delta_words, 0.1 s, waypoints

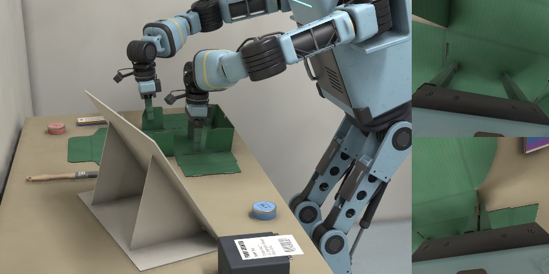R -186 620 1982, 8 100 2, -17 0 98, 2. L -46 656 1837, -9 100 -2, -18 0 98, 99. Base. Camera 671, 0 33 94, 100 1 0

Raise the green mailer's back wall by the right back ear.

R right 8 up 4 away 2 tipaway 0 open 1 L right 1 down 13 near 2 tipright 1 open 1 B500500500
